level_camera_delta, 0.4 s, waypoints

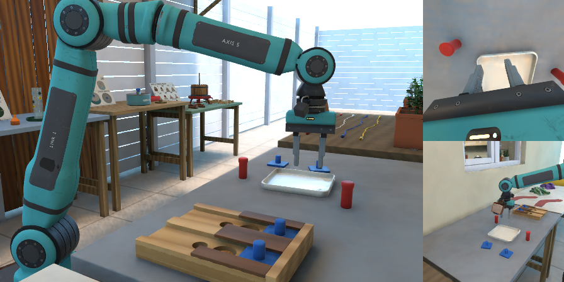R 233 216 841, 0 100 -1, -96 0 29, 44. Camera 304, 0 19 98, 100 0 0

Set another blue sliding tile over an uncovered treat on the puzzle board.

R571505665501484500500
